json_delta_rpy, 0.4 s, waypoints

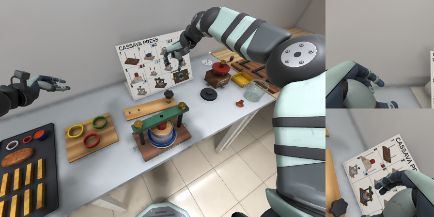R 652 -99 258, -1 -3 -100, 70 71 -3, 49, tips 13 9 104, 20 70 105, 5 70 106, -8 33 55. L 552 314 270, 49 -66 -57, -81 -59 -1, 20, tips 13 -17 105, 13 -62 106, 6 -36 62, -8 -34 55. Base. Head -5 50. Camera 132 -5 606, 63 -6 -77, -9 -100 0

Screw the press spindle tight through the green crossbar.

{"right": {"position": {"x": 8.4, "y": 0.3, "z": 0.9}, "rotation": {"roll": 1.5, "pitch": -0.1, "yaw": 5.4}, "grip": 0.62, "thumb": {"thumb_x": 0.2, "thumb_y": 0.1, "thumb_z": 0.0}, "index": {"index_x": 0.0, "index_y": 0.2, "index_z": 0.0}, "middle": {"middle_x": 0.0, "middle_y": 0.2, "middle_z": 0.0}, "ring": {"ring_x": 0.0, "ring_y": 0.6, "ring_z": -0.7}}, "left": {"position": {"x": -0.4, "y": -0.2, "z": 0.5}, "rotation": {"roll": -0.1, "pitch": -0.1, "yaw": 0.0}, "thumb": {"thumb_x": 0.3, "thumb_y": -0.3, "thumb_z": -0.1}, "index": {"index_x": -0.1, "index_y": 0.2, "index_z": 0.0}, "middle": {"middle_x": 0.0, "middle_y": 0.0, "middle_z": -0.6}, "ring": {"ring_x": 0.0, "ring_y": -0.2, "ring_z": -0.5}}, "base": {"forward": 0.0, "left": -0.2, "turn_left": 0.0}, "head": {"pan": 0.1, "tilt": 0.0}}
